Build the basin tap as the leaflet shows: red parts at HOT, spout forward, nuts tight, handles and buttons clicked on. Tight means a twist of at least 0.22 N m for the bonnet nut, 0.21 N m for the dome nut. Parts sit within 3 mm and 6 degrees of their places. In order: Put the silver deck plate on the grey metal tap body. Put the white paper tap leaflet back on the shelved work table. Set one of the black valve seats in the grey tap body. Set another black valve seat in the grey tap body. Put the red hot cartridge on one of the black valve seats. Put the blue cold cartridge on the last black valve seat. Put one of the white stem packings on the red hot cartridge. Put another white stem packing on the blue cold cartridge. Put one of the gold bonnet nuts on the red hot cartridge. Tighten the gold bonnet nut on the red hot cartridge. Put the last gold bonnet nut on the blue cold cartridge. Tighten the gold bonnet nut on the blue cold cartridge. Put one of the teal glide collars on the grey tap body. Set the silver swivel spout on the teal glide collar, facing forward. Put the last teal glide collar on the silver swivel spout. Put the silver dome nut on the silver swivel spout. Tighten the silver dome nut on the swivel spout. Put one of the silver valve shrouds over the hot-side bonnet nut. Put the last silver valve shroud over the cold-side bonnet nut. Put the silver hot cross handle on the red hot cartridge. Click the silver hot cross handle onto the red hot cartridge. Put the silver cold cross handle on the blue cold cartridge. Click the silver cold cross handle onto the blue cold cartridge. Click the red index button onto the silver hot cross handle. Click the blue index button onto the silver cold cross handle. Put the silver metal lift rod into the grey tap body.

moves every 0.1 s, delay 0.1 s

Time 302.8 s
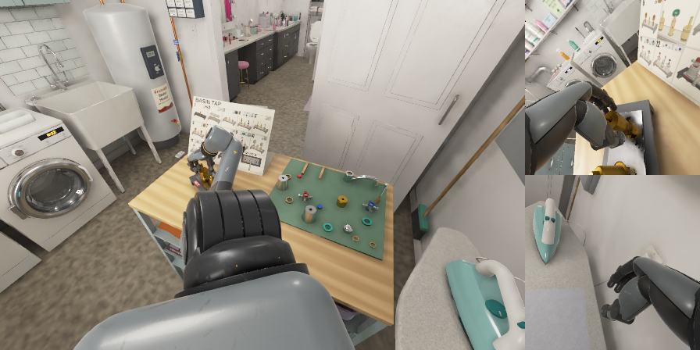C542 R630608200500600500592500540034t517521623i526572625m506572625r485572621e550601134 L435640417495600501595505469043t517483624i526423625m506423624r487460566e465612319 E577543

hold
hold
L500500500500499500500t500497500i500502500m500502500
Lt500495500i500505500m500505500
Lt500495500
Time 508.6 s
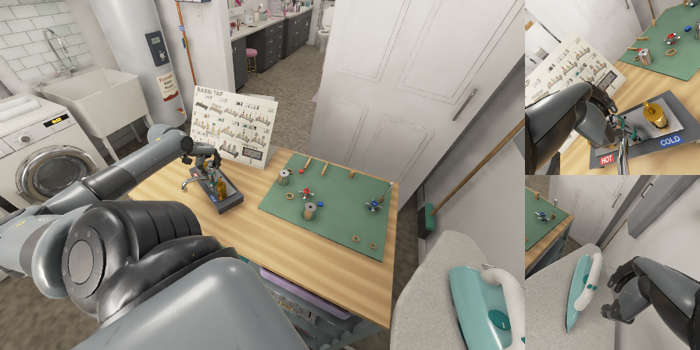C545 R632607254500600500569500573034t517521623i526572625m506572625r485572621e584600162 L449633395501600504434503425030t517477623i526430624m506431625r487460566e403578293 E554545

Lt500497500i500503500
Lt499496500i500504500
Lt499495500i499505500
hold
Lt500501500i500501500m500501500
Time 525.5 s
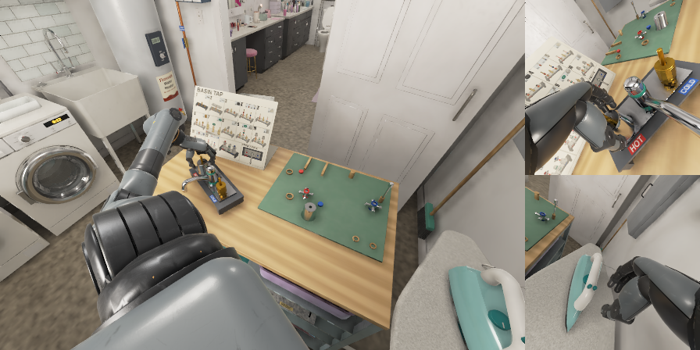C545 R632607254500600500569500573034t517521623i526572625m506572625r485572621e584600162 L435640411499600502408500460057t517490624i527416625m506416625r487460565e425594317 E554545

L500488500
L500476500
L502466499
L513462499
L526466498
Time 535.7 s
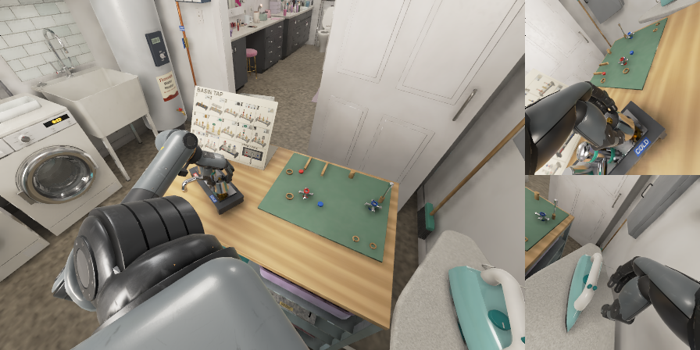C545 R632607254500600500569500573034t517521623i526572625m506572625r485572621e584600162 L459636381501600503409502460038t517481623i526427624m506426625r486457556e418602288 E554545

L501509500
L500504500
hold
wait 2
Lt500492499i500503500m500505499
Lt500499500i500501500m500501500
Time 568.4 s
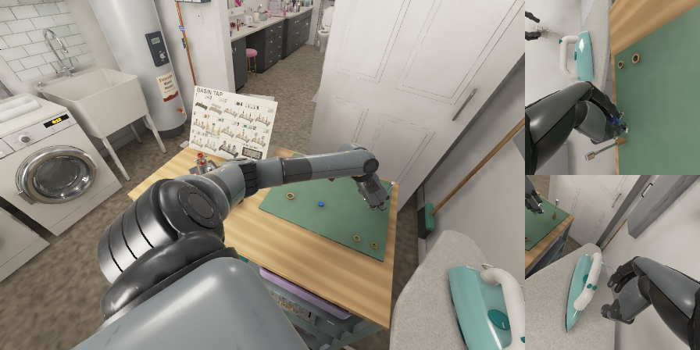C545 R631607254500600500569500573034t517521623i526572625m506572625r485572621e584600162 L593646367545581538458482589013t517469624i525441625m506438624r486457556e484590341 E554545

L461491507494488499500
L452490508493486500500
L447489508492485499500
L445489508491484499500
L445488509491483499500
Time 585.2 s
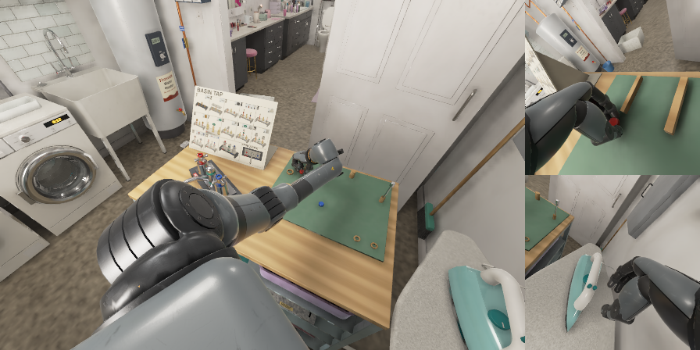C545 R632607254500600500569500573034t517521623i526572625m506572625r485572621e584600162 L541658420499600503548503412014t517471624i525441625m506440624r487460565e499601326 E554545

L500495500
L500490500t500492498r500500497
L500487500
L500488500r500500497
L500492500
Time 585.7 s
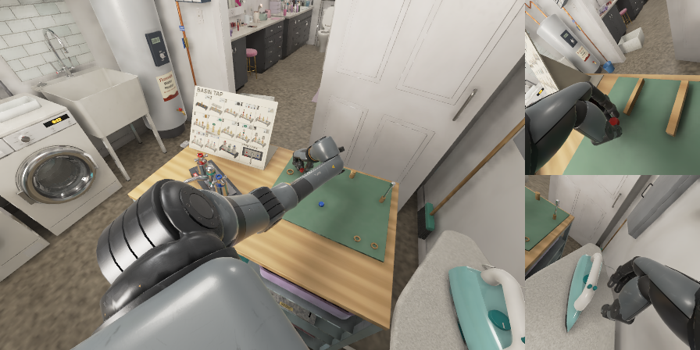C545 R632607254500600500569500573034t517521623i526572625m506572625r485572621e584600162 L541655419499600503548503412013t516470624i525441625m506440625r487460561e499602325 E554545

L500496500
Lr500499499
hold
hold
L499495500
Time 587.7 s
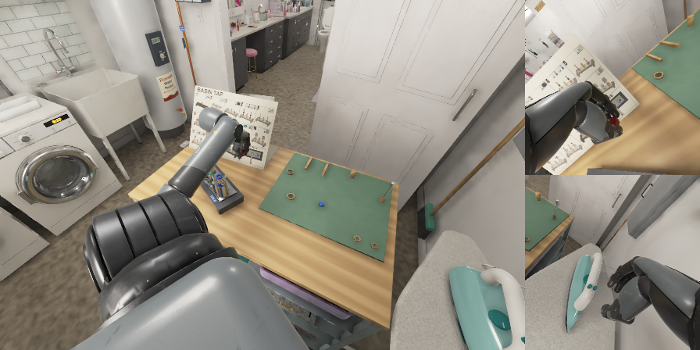C545 R632607254500600500569500573034t517521623i526572625m506572625r485572621e584600162 L474628414499600503446502416013t517470624i525441625m506440625r487458558e434604313 E554545

L444483496499525499500
L445484496499525499500
L448484497500524500500
L452487497500521500500
L464498497499515500500
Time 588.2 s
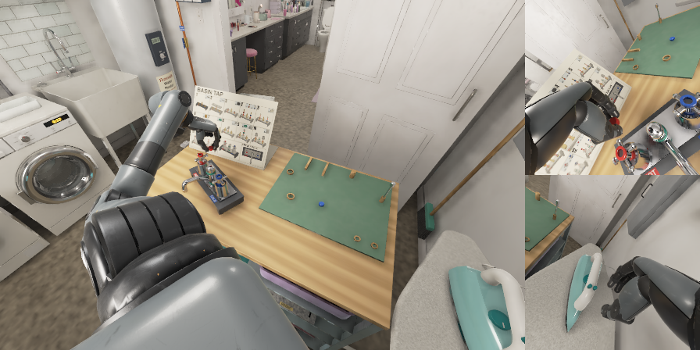C545 R632607254500600500569500573034t517521623i526572625m506572625r485572621e584600162 L445619412499600503414500449013t517470624i525441625m506440625r487458558e422592315 E554545

L477509498499509500500
L488514499
L496513500
hold
hold
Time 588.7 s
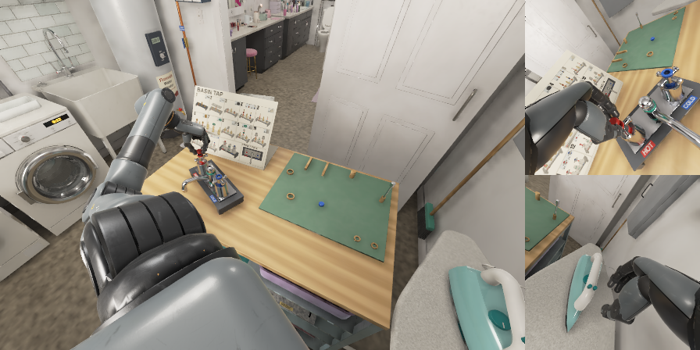C545 R632607254500600500569500573034t517521623i526572625m506572625r485572621e584600162 L436624411499600502409500459013t517470624i525441625m506440625r487458558e421588317 E554545

L500500499
hold
L500501500
L500501501499501501500
L500502501498501502500
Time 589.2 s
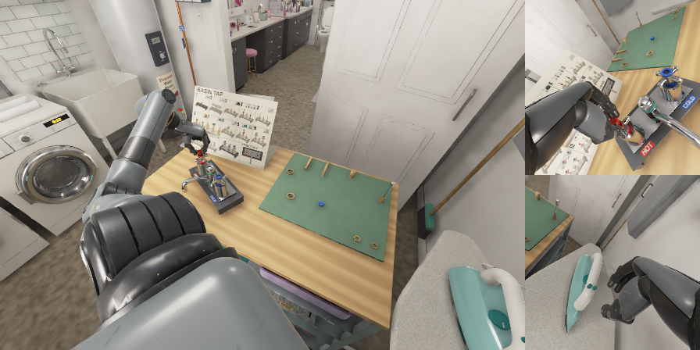C545 R632607254500600500569500573034t517521623i526572625m506572625r485572621e584600162 L436624411499600502409499459013t517470624i525441625m506440625r487458557e421589317 E554545

L500501501
hold
hold
L499501500t500492498
L499503500500500501500
L500504500
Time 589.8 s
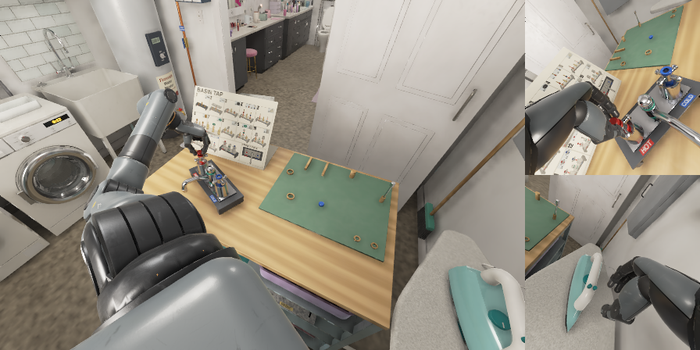C545 R632607254500600500569500573034t517521623i526572625m506572625r485572621e584600162 L436625411497600500408497460013t517470624i525441625m506440625r487458558e421588318 E554545

L501504500
L500503500
hold
hold
hold
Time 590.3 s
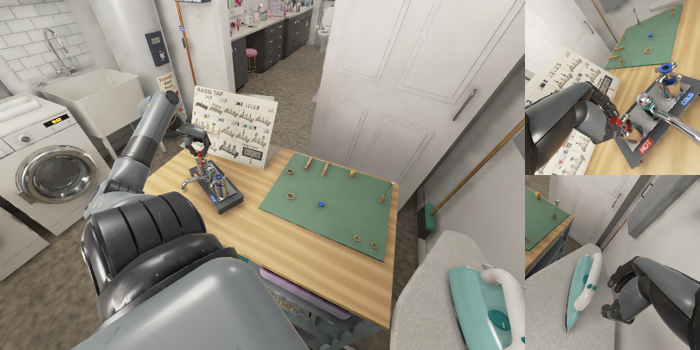C545 R632607254500600500569500573034t517521623i526572625m506572625r485572621e584600162 L436626411496600500408496460013t517470624i525441625m506440625r487458558e421588318 E554545

L500500500t502485495i499508498m500507497r500500501
L500501500t503475490i499513495m500512494
L500503500t504471488i499515494m500514493
L500504500t503471488i499516493m500515493r500500499
L500506500i499516494
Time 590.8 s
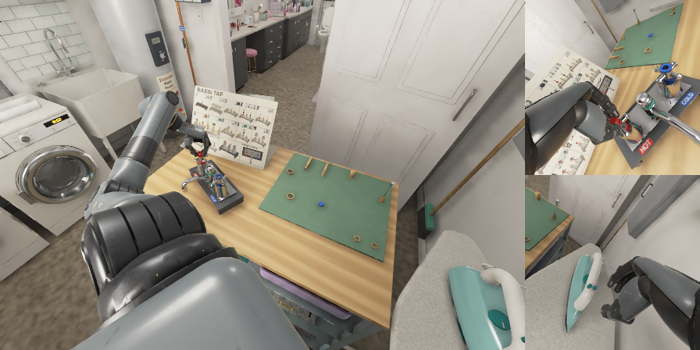C545 R632607254500600500569500573034t517521623i526572625m506572625r485572621e584600162 L436627412496600500408497460011t517468623i525441625m506440624r487458558e422588318 E554545

L500508500
Lm500514494
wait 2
L499504501t503477492i499512496m500511496r500499499
L499501501t503481494i499510497m500509497
L499499501t502484495i499508497m500507497
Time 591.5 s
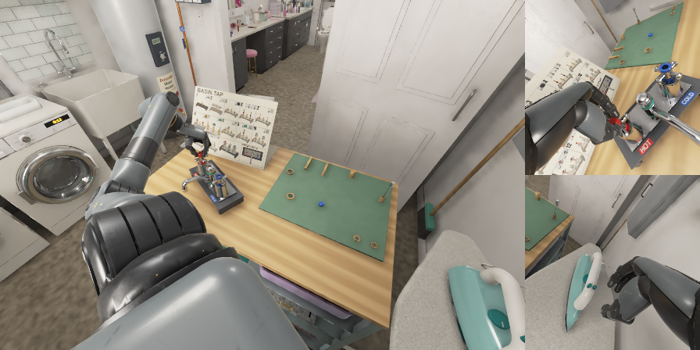C545 R632607255500600500569500573034t517521623i526572625m506572625r485572621e584600163 L436627412496600501408497460011t516469623i525442625m506440625r486457557e422589319 E554545

L500497501t502487496i499508497
L500497500t501488497i499507498m500506498
Lt501489497i500506498m500505498
L500497500t501489497
Lt501490497i500505498m500504498
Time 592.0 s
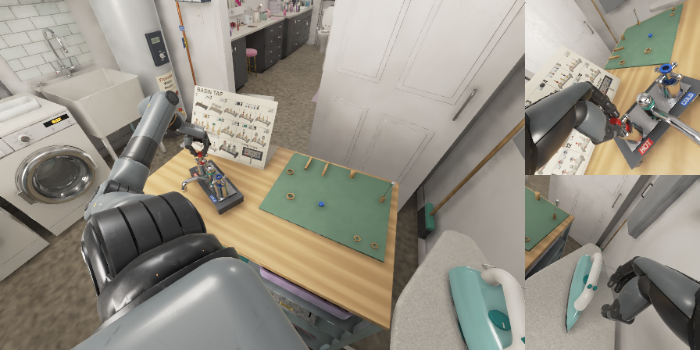C545 R632607254500600500569500573034t517521623i526572625m506572625r485572621e584600162 L436626411496600500408496460013t517470624i525441625m506440625r486457556e421588318 E554545

Lt501493498i500504499m500503499
Lt500497500i500501500m500501500
L500497500t500501500i500499500m500499500
Lt500501500i500499500m500499500
Lt500502500i500498500m500498500
Lt500502500i500498500m500497500
Lt500505499i501494499m500494499r500501502
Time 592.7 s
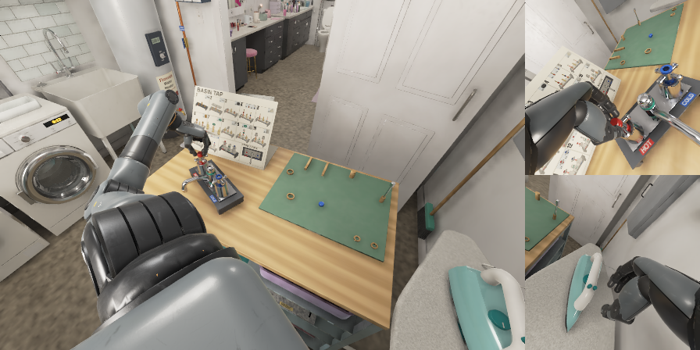C545 R632607254500600500569500573034t517521623i526572625m506572625r485572621e584600162 L436626412496600500408497460017t517472624i525439626m506438626r486457556e421588318 E554545

Lt500507499i501490499m500491499r500501505
Lt500504499r500501505
Lt500502500r500501505
Lr500501505
Lr500501504
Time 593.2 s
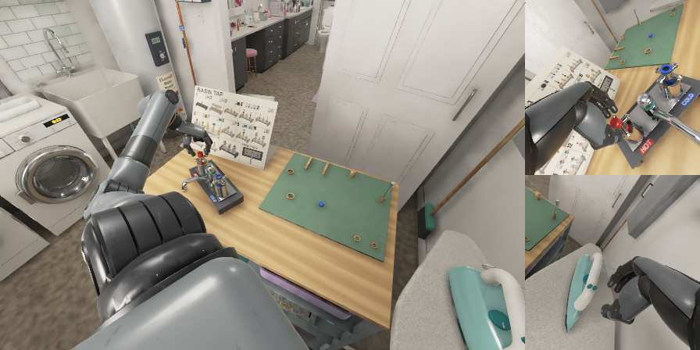C545 R632607254500600500569500573034t517521623i526572625m506572625r485572621e584600162 L436626411496600500408496460032t517478623i526429625m506429625r487458561e421588318 E554545

Lr500501504
Lr500501502
L500499500
L500495500
L501490500
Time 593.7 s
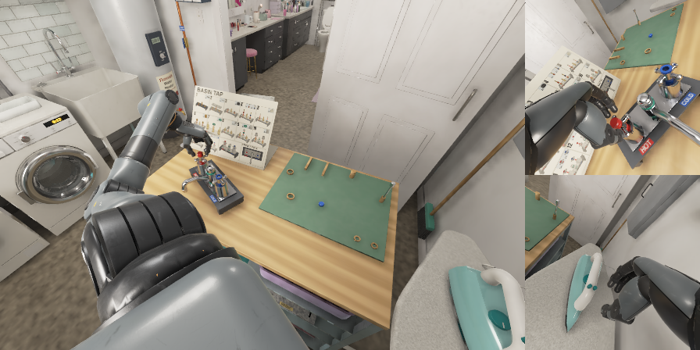C545 R632607254500600500569500573034t517521623i526572625m506572625r485572621e584600162 L436626411496600500408496460033t517478623i526428625m506429625r487460567e421588318 E554545

L505481498
L514476495
L531487489
L546503484
L553511483500499499500
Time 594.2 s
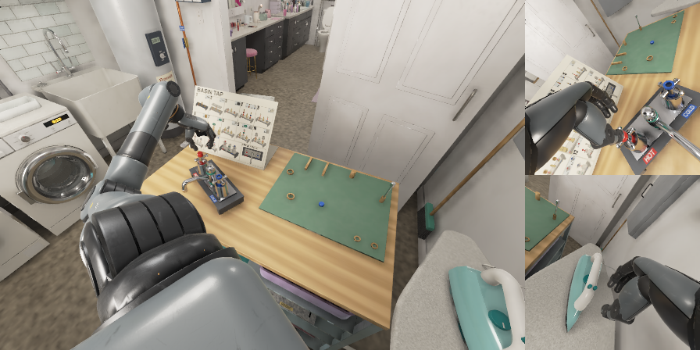C545 R632607254500600500569500573034t517521623i526572625m506572625r485572621e585600162 L443618409496600500408496460033t517478623i526428625m506429625r487460567e421588317 E554545

L555513483
L554513483
L554512482
L554512482
L555513482500500499500
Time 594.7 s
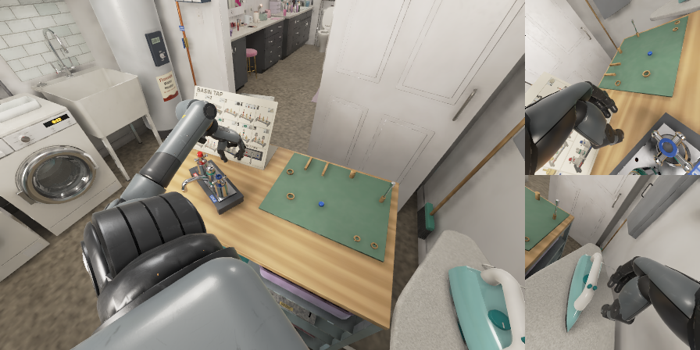C545 R632607254500600500569500573034t517521623i526572625m506572625r485572621e584600162 L472624400497600500409497459033t517478623i526428625m506429625r487460567e424597312 E554545

L554513483
L554513482
L554512482501500499500
L554512482
L554512482
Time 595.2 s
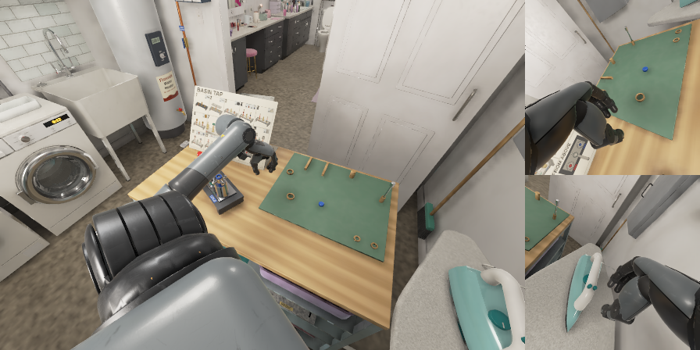C545 R632607254500600500569500573034t517521623i526572625m506572625r485572621e584600162 L502632390498600501409499459033t517478623i526428625m506429625r487460567e432604312 E554545

L554513482500500499500
L555513482
L555513482501500499500
L554513482
L553512482501500499500
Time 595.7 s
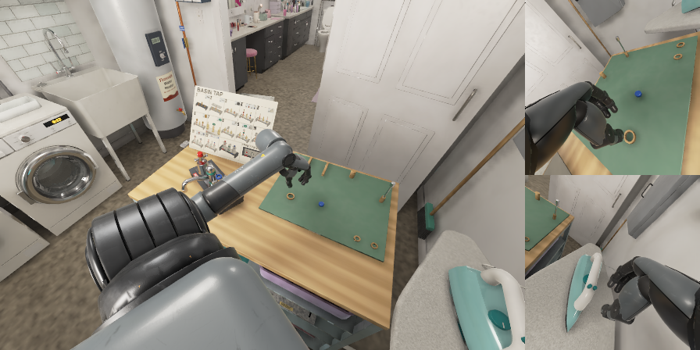C545 R632607254500600500569500573034t517521623i526572625m506572625r485572621e584600162 L532639381500600501409500459033t517478623i526428625m506429625r487460567e445609315 E554545

L547512484
L539512486
L524512492
L509512497
L501508499
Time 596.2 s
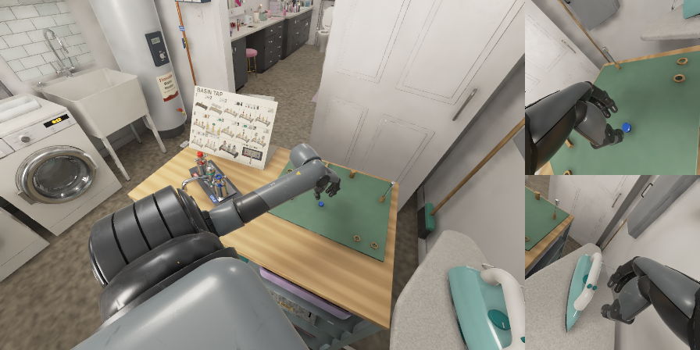C545 R631607254500600500569500573034t517521623i526572625m506572625r485572621e584600162 L554646374501600501409501459033t517478623i526428625m506429625r487460567e460613316 E554545

hold
L499500500
hold
hold
hold
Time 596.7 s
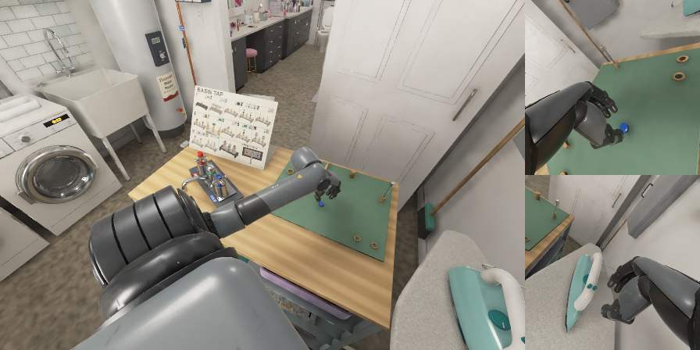C545 R632607254500600500569500573034t517521623i526572625m506572625r485572621e584600162 L555648374501600501409502459033t517478623i526428625m506429625r487460567e460613316 E554545

L499506500t500499500m500501500
L499512500t500495499i500502499m500503499r500500498
L499519500500500499500t500499500i500501500m500501500r500500501
L499522500t500496500i500502500m500502500r500500499
L499518500t500496500i500502500m500502500r500500497
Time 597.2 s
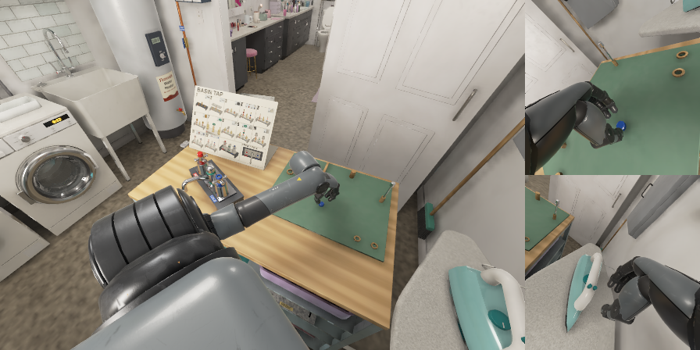C545 R632607254500600500569500573034t517521623i526572625m506572625r485572621e584600162 L555652374502600501409502459029t517475623i526430624m506430624r487460566e460614315 E554545

L500511500t500500501i500501500m500501500r500500501
L500505500t500502500r500500501
hold
hold
hold
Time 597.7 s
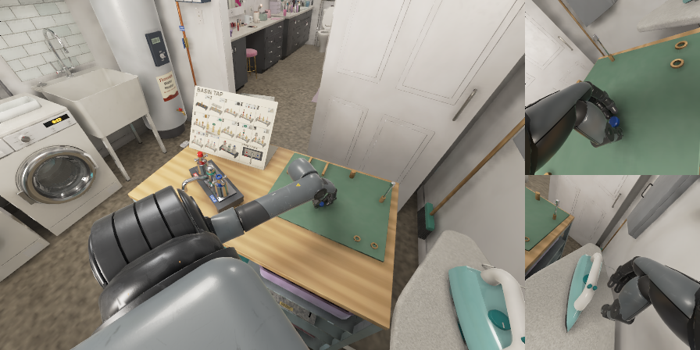C545 R632607254500600500569500573034t517521623i526572625m506572625r485572621e584600162 L554658374502600501409502459028t517475623i526431624m506431624r487460566e460615313 E554545

Lt500498500i500502500m500502500
Lt500496500i500504500m500505500
hold
Lt500496500i500504500m500505500
Lt500497500i500504500m500505500
Lt500497500i500504500m500505500
Lt500497500i500504500m500505500
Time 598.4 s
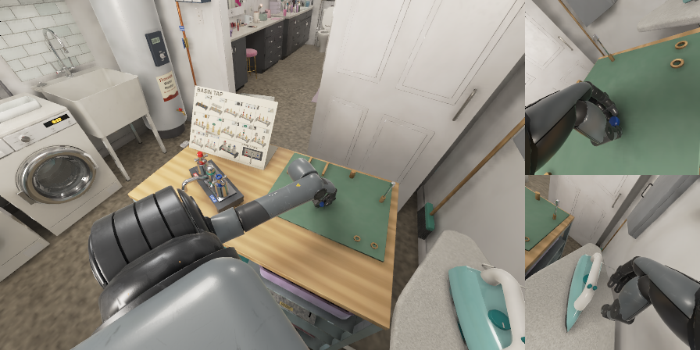C545 R632607254500600500569500573034t517521623i526572625m506572625r485572621e584600162 L554658374502600502409502459018t517471623i525436624m506438624r487460566e460615313 E554545

Lt500501500i500504500m500499500
Li500504500
Lt500496499i500501500m500503499
Lt501492498i500500499r500500497
Lt501494499
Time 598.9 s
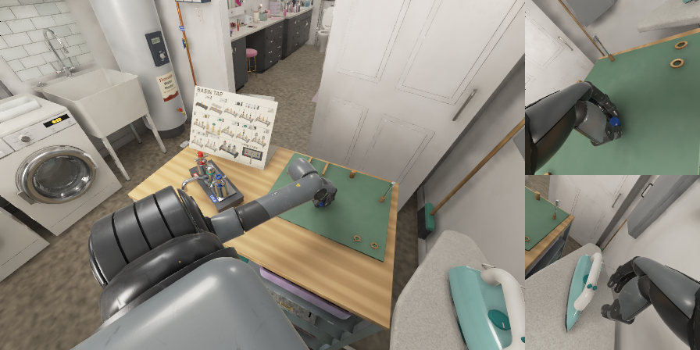C545 R632607254500600500569500573034t517521623i526572625m506572625r485572621e584600162 L554658374502600502409502459016t517472624i525440625m506439625r487460566e460615313 E554545

Lr500500497
L500498500i500502500r500500497
L500494500t500495499
L500489500r500499498
L500487500
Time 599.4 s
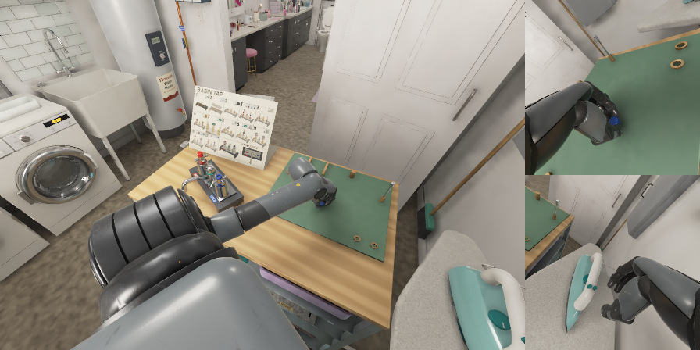C545 R632607254500600500569500573034t517521623i526572625m506572625r485572621e584600162 L554657374502600502409502459014t517470623i525438625m506440625r487460562e460615313 E554545

L500489500
L500492500
hold
L499499500
hold
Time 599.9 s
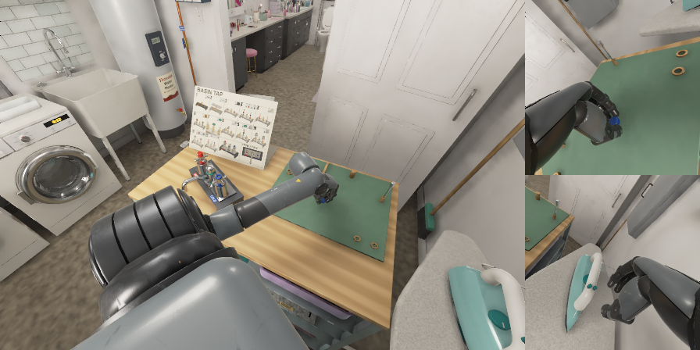C545 R632607254500600500569500573034t517521623i526572625m506572625r485572621e584600162 L554652374502600502409502459014t517470623i525439625m506440625r487459561e459614314 E554545

hold
L495497502
L488494505
L478491509
L469488512
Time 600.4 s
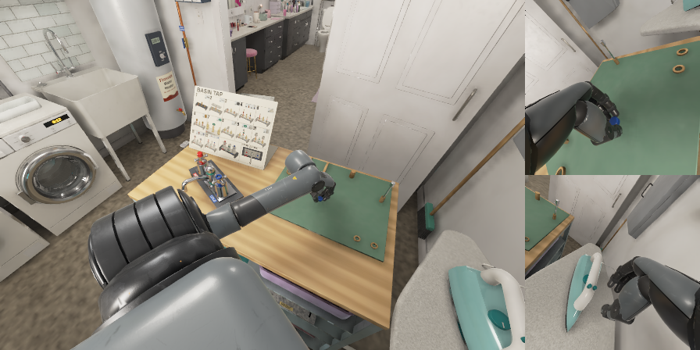C545 R631607254500600500569500573034t517521623i526572625m506572625r485572621e584600162 L551650375502600502409502459014t517470623i525439625m506440625r487459561e457613315 E554545

L459484515
L452481516
L449480516500501500500e468489495
L448480514m500504498r500500499
L447479512500500500500t500494499i500503499m500505498
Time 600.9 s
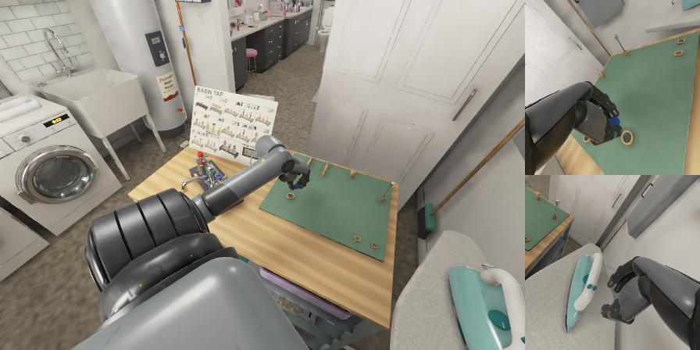C545 R632607254500600500569500573034t517521623i526572625m506572625r485572621e584600162 L527641383502600502409503460014t517470623i525439625m506440625r487459561e443609314 E554545

L447479511r500499498
L446480508500500500500t500493499
L445481505
L446481501500500500500r500500499
L445481497
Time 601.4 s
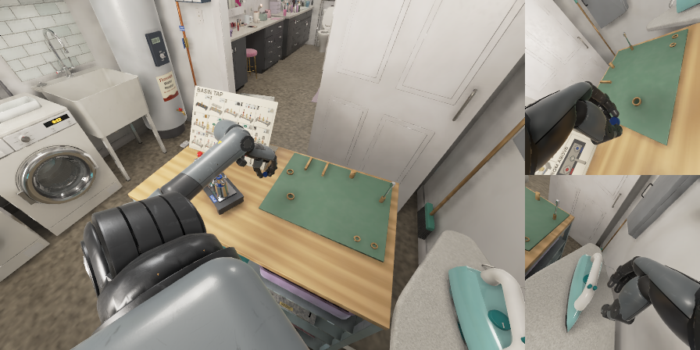C545 R632607254500600500569500573034t517521623i526572625m506572625r485572621e584600162 L498630387502600503409503460014t517470624i525439624m506440625r487458559e427602308 E554545

L445481493
L445482492500500500500
L448484491
L452487491e489496481
L463497493
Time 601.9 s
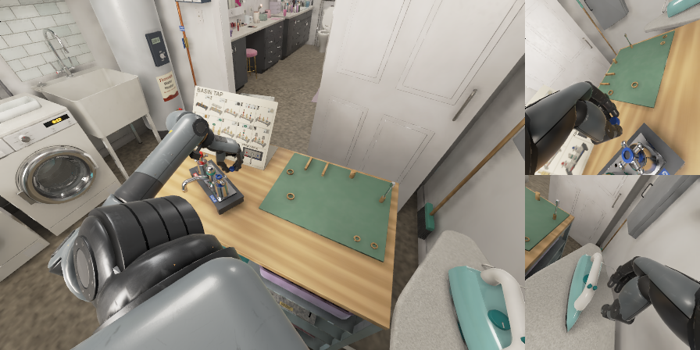C545 R632607254500600500569500573034t517521623i526572625m506572625r485572621e584600162 L469620383502600504408503460014t517470624i525439624m506440625r487458558e415596296 E554545

L475508496
L487514499500500501500
L497514500
L501508500
hold
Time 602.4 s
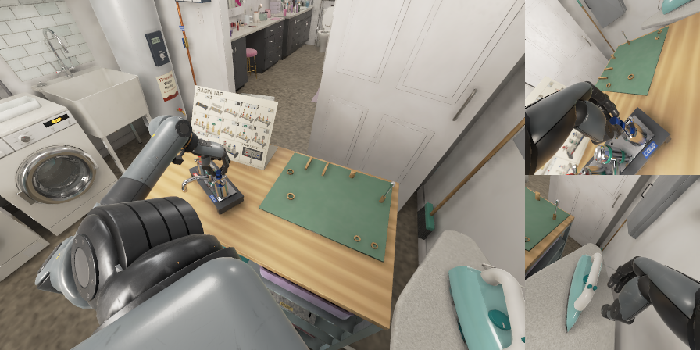C545 R632607254500600500569500573034t517521623i526572625m506572625r485572621e584600162 L460624381501600504408503460014t517470624i525439624m506440625r487458558e414597290 E554545

hold
L499501499499500501500
L499501499499500502500
L499501500499500502500
hold
hold
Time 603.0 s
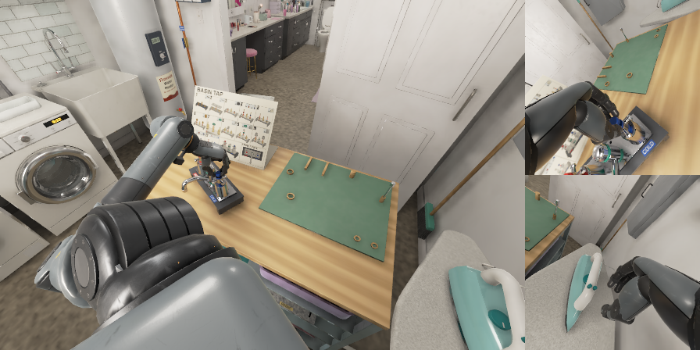C545 R632607254500600500569500573034t517521623i526572625m506572625r485572621e584600162 L459624381499600503408500460014t517470624i525439624m506440625r487458558e413596290 E554545

hold
L500502500
L500504500
L501504500
L501503500
L500502500
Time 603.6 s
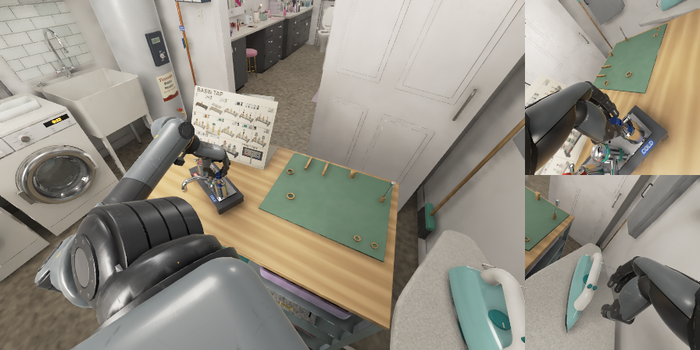C545 R632607254500600500569500573034t517521623i526572625m506572625r485572621e584600162 L460625381499600503408500460014t517470624i525439624m506440625r487458558e414596290 E554545

hold
hold
Lt500490497i500503499m500506498
L500501500t501482494i499508498m500510496r500500501
L500503500t503472489i499512495m500514493
L500504500t503472489i499513495r500499499
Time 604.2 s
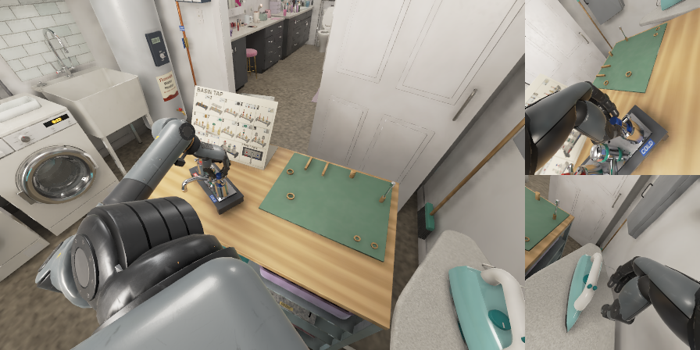C545 R632607254500600500569500573034t517521623i526572625m506572625r485572621e584600162 L459626381499600503408500460013t517469624i525439624m506440625r487458558e414597290 E554545

L500506500t503472489i499514495m500515493
L500507500m500515493
L500507500i499513496r500500499
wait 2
L500504500t503478492i499510497m500512495
L500501500t502482494i499507497m500510496
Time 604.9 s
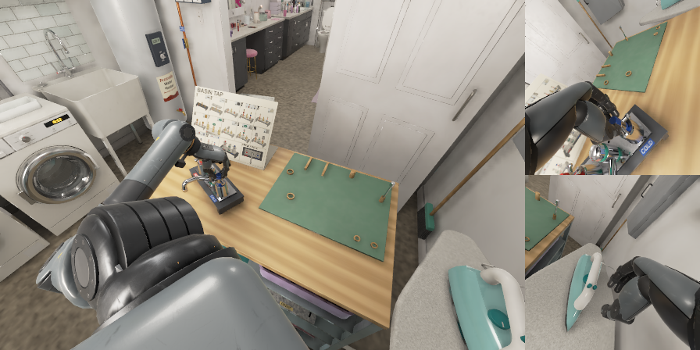C545 R632607255500600500569500573034t517521623i526572625m506572625r485572621e584600163 L459627382499600504408501460011t516469623i525441624m506441624r486457557e414597290 E554545

L500499501t502485496i500506498m500509497
L500497500t501487496i500505498m500508497
L500497500t501489497i500504499m500507497
Lt501491497i500503499m500506497
hold
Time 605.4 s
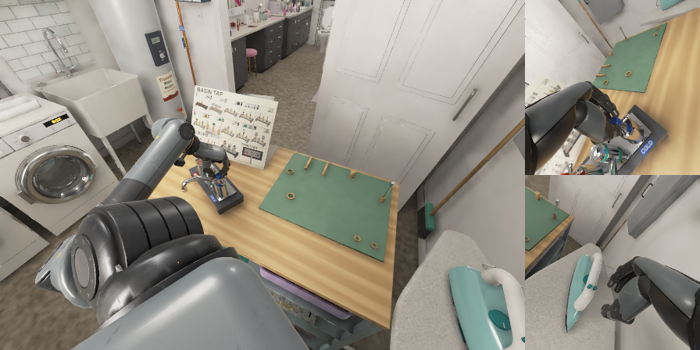C545 R632606254500600500569500573034t517521623i526572625m506572625r485572621e584600162 L459626381499600503408500460013t517470624i525440625m506441625r486457557e414597290 E554545

Lt501491498
Lt500493498i500503499m500504498
Lt500498500i500501500m500501500
Lt500501500i500499500m500499500
Lt500501500i500498500m500499500
Lt500501500i500498500m500498500
Lt500502500i500497500m500497500
Lt500505500i501494500m500493500r500501501
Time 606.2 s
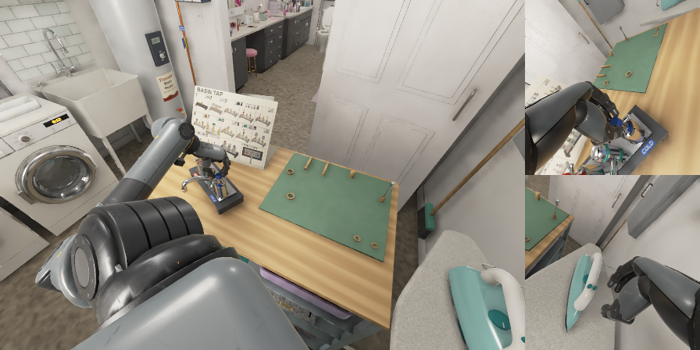C545 R632607254500600500569500573034t517521623i526572625m506572625r485572621e584600162 L459626381499600503408500460017t517472624i525437625m506439625r486457557e414597290 E554545

Lt500507500i501492500m500490499r500501505
Lt500504500
Lr500501505
Lm500499500r500501505
Lr500501505
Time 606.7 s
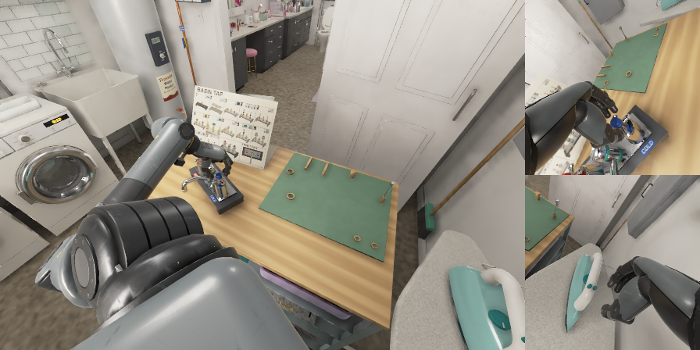C545 R632607254500600500569500573034t517521623i526572625m506572625r485572621e584600162 L459626381499600503408500460032t517478624i526429625m506429624r487459562e414597290 E554545

hold
hold
L500498500
L500494500
L501488500
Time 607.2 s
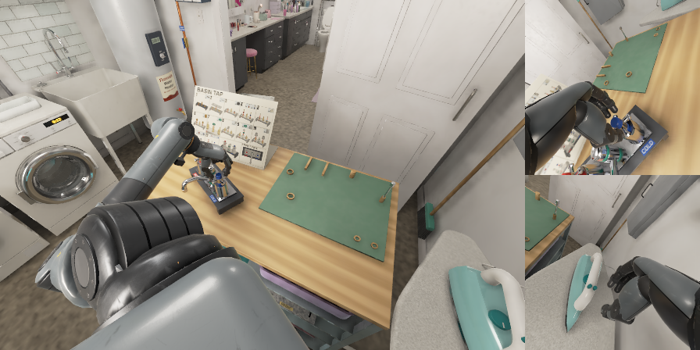C545 R632607254500600500569500573034t517521623i526572625m506572625r485572621e584600162 L459625381499600503408500460032t517478624i526429625m506429625r487460567e414597290 E554545

L508480501
L518474503500499500500
L535482507500497500500
L551494510500495500500
L559500512500494500500
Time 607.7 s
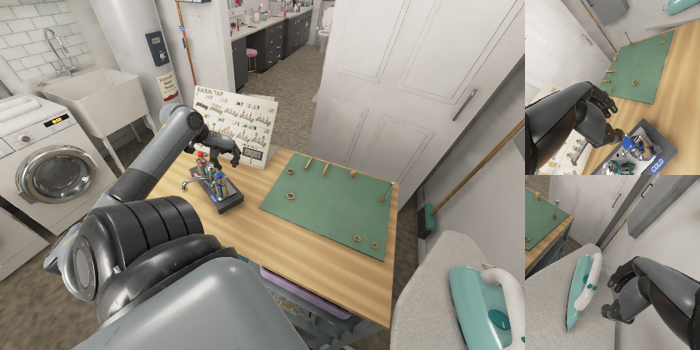C545 R632606254501600500569500573034t517521623i526572625m506572625r485572621e585600162 L471616383499600503410500457032t517478624i526429625m506429625r487460567e414595296 E554545

L561502512500494500500
L560502510500494500500
L559502509500494500500
L560502508501494499500
L561501508501494499500
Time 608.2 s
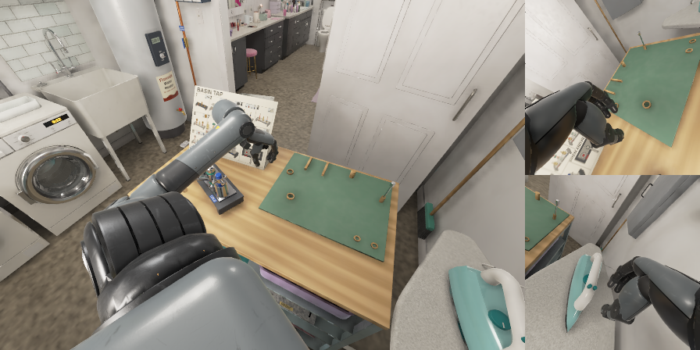C545 R632607254501600500569500573034t517521623i526572625m506572625r485572621e584600162 L503617389499600502415500447032t517478624i526429625m506429625r487460567e424596313 E554545

L561502507500494499500
L561502506500494499500
L561502504501494499500
L561501503501494500500
L561501501501494500500e550505516
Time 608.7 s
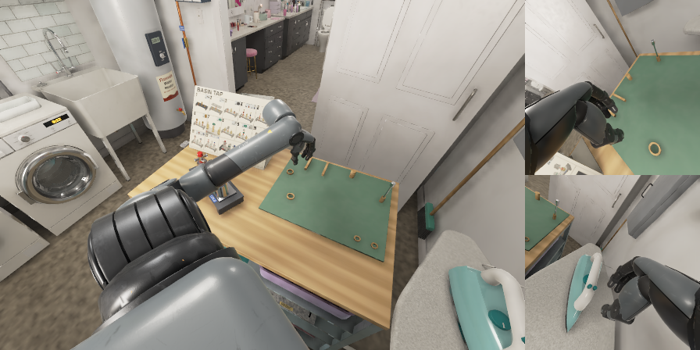C545 R632607254501600500569500573034t517521623i526572625m506572625r485572621e584600162 L535619392500600501421501438032t517478624i526429625m506429625r487460567e444597328 E554545

L561502500501494499500
L562503497500494499500
L561502495500495499500
L561502492501495499500
L561502489501494499500
